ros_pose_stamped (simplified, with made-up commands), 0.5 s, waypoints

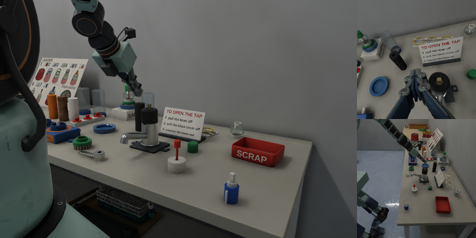R 543 401 183, 68 22 -70, 29 -96 -2, 0. Camera 12 -234 299, 73 63 -25, 66 -76 1
pose: {position: {x: 0.5433, y: 0.4014, z: 0.1833}, orientation: {x: -0.912, y: -0.129, z: -0.383, w: 0.067}}
gripper: {position: 0.0000}

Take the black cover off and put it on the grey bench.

pose: {position: {x: 0.5314, y: 0.3824, z: 0.1872}, orientation: {x: -0.909, y: -0.125, z: -0.392, w: 0.062}}
gripper: {position: 0.0409}
